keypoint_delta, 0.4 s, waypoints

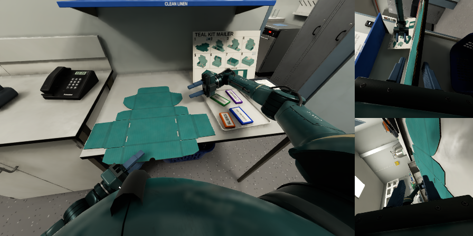R 68 330 499, -92 18 -35, 21 98 -4, 40. L -131 413 197, 62 0 79, -1 100 0, 39. Base. Head -17 46. Camera 414, 0 72 69, 100 0 0

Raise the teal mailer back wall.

L500500500500461500500539500 E501499
